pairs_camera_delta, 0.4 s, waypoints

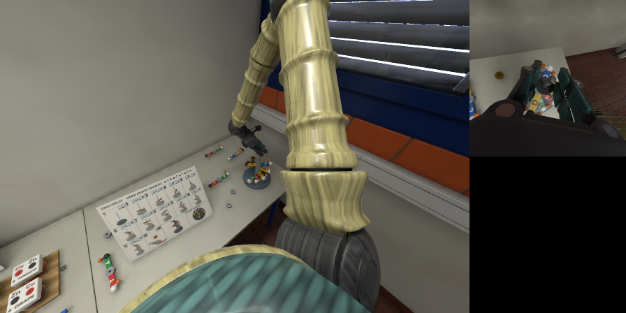R 155 -37 901, 63 47 62, 20 68 -71, 33. Base. Head -42 43. Camera 840, 0 -73 -68

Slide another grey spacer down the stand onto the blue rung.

position x=+1 y=+43 z=+40 rotation rx=+0.1 ry=-0.3 rz=+0.1 grip=-33
